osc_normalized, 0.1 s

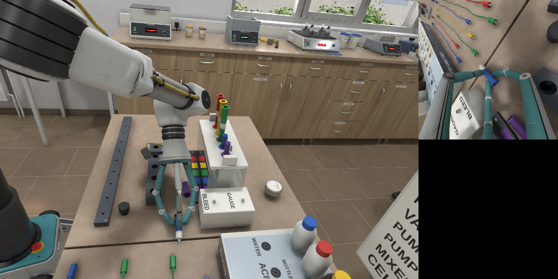R 535 -407 17, -11 -66 -74, 13 73 -67, 23, tips 0 -18 200, 15 9 199, -15 9 200. Base. Camera 409 -776 526, 37 75 -55, 92 -38 10

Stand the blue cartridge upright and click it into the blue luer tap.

[0.000, 0.000, 0.000, 0.000, 0.000, 0.000, 0.74, 0.000, 0.000, 0.000, 0.000, 0.000, 0.000, 0.000, 0.000, 0.000, 0.000, 0.000, 0.000]
